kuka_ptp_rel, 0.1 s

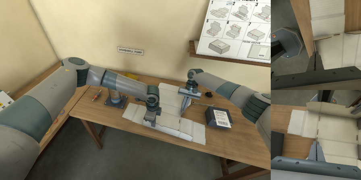R joints 70 26 -86 57 89 -90 43, 664 -237 44, -31 6 -95, 22 98 -1, 2. L joints 81 13 -110 98 79 -62 -14, 524 -43 57, -3 -14 -99, 98 -22 1, 2. Torso joints 780. Base. Camera 137 11 728, 70 10 -71, 15 -99 0

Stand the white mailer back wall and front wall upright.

R: PTP_REL {A1 0.16, A2 2.10, A3 -0.99, A4 6.09, A5 -3.57, A6 2.63, A7 4.66}
R: GRIP(0.0)
L: PTP_REL {A1 -0.04, A2 -0.01, A3 -0.01, A4 -0.06, A5 -0.01, A6 0.02, A7 -0.03}
L: GRIP(0.5)
